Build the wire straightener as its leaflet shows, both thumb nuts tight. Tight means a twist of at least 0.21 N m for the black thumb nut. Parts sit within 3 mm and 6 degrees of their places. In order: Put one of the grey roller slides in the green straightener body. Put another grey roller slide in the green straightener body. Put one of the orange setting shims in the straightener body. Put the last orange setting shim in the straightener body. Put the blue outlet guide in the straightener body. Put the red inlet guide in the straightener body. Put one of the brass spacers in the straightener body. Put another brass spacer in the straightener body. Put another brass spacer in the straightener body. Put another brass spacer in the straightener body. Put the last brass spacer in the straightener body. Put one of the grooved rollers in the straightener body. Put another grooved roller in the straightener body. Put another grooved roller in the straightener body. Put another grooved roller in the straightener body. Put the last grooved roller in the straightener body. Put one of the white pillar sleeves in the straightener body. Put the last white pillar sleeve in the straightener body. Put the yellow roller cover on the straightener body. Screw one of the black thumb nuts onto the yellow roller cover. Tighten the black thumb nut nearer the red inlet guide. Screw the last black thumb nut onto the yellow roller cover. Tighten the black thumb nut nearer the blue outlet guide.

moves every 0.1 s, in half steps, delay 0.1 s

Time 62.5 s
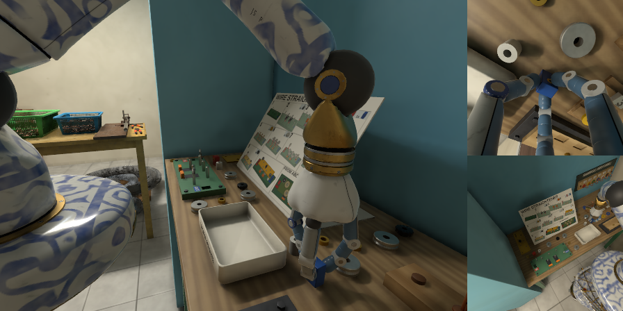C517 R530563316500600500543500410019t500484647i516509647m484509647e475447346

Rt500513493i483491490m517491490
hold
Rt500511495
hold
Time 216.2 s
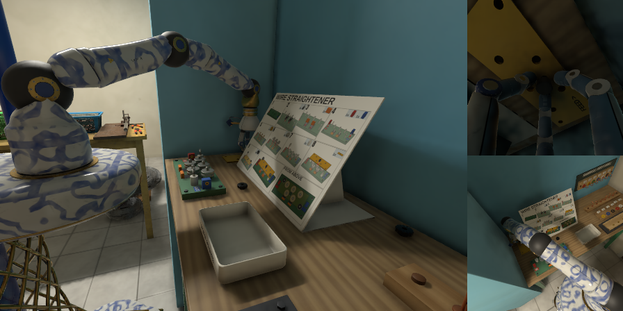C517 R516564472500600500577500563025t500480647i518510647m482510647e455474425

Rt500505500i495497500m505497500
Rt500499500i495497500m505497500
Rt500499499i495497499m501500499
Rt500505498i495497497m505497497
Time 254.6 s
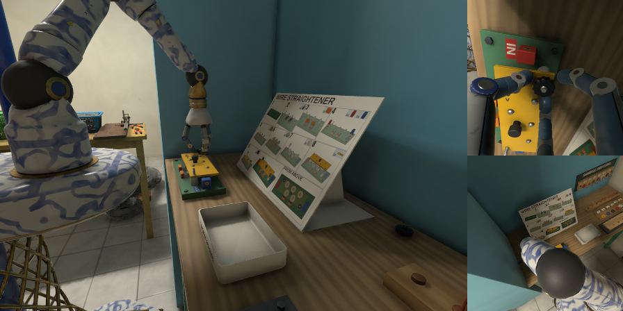C517 R469555443500600500598500518036t500474647i523513647m478513646e420433414

R500500500500390500500
R500498500498390500500
R500498498498390498500
R500500500500392500500
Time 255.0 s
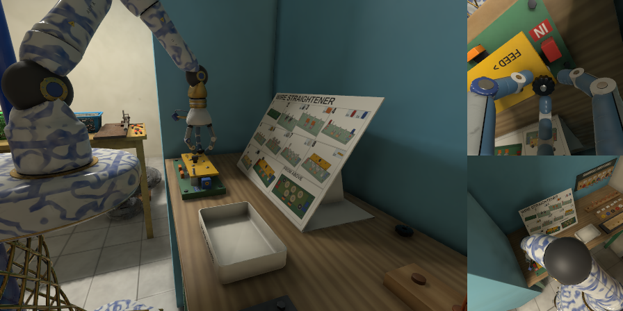C517 R469555443501600500552500586036t500474647i523513647m478513646e424432410

R500500500500392500500
R502498500498390500500
R500498500498390500500
R500500500500390500500e517498484
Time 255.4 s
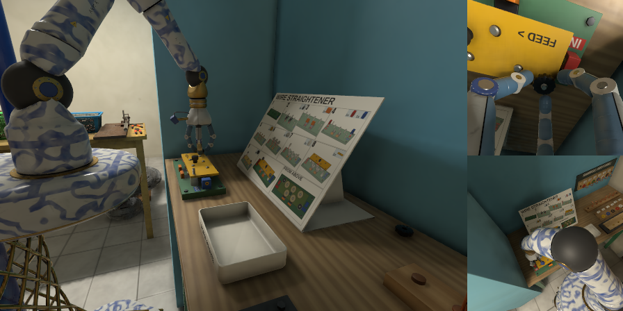C517 R469554443500600500471500596036t500474647i523513647m478513646e429431405

R500500498500392500500
R500500498498390498500t500503500i498499500m501499500
R500500500498390498500t500505500i496497500m503498500
R500500500498398500500t500505500
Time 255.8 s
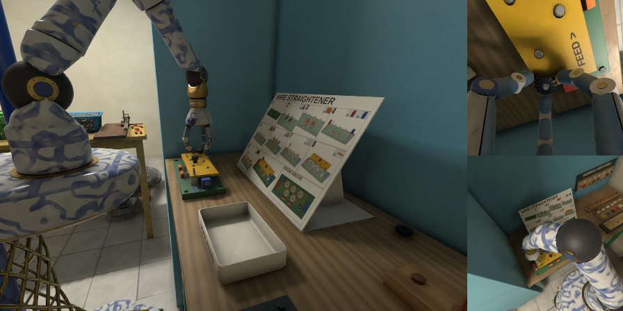C517 R469555443501600500409501542032t500477647i521512647m479512646e433431401

R500500500500438500500t500505500i496497500m503498500
R500500500500480500500t500505500i500500499m503498501
Rt500500499m503498501
Rt500499499i500500499m504498500
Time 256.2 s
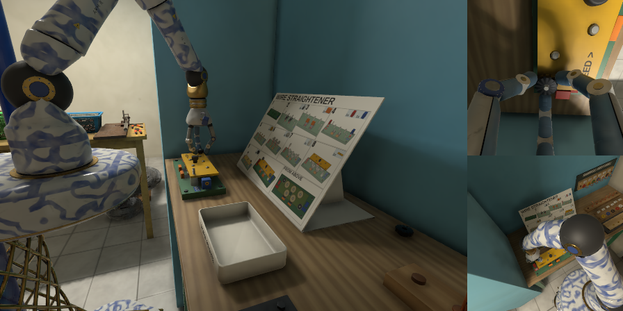C517 R469555443501600500401501515028t500480647i521512647m482510647e435432400

Rm505497499
Rt500504499i497498499m503498498
R500500498500508500500t500510497i491494496m509495495
R500500498502546502500t500519492i479487489m520488488
R498500498502588502500t500525487i471483481m529483479
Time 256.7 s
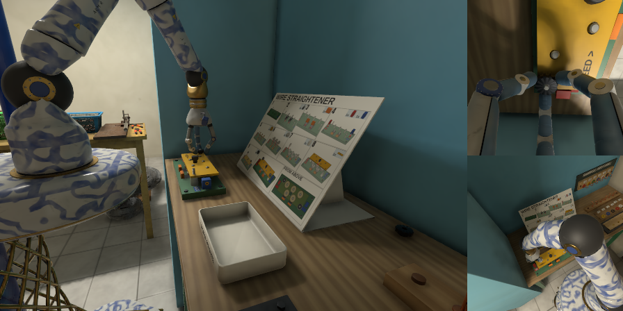C517 R469555443500600500402500522025t500480646i520511646m484510646e435432400

R498498500502606502500t500525485i470483479m530482477
R498498500500610502500t500528483i467482476m533480473
R498498500500610502500t500531480i464481472m535479469e474500524
R496498501500612500500t500532479i463480470m536477467
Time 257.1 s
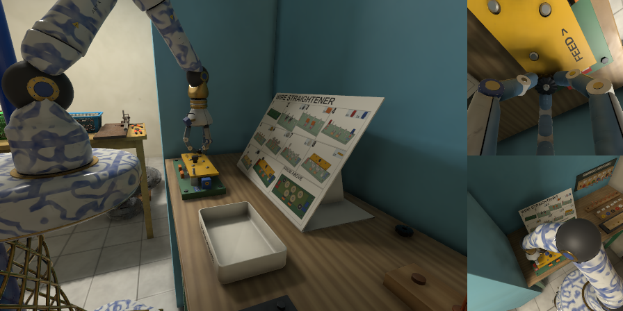C517 R469555443500600500448500586022t500482646i519510645m485509646e430431404

R496498501500610500500
R497498504502610502500
R497498504502610502500
R497498504502610500500
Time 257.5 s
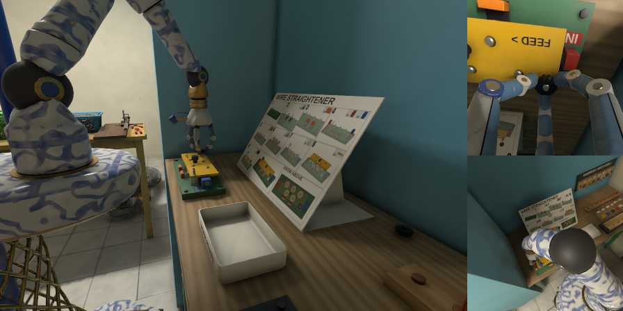C517 R469555442499600500530500595022t500481646i518510645m484508646e426432409

R497498506500610500500
R497498506500606500500e474508526
R499498506502584500500
R499498506502560500500
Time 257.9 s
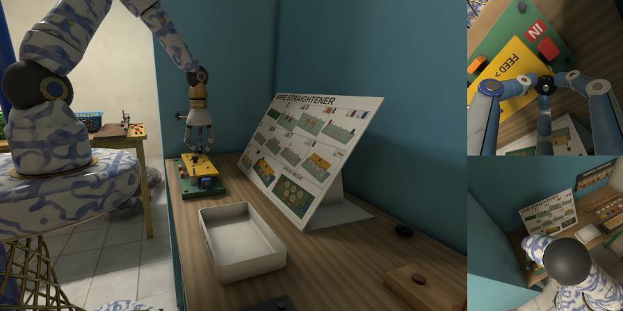C517 R469555442500600500589500545022t500482646i517511645m484508646e421433413

R499498506502548500500
R499498506502546500500
R501498506502546500500i466478471m539480467
R501498506500548500500
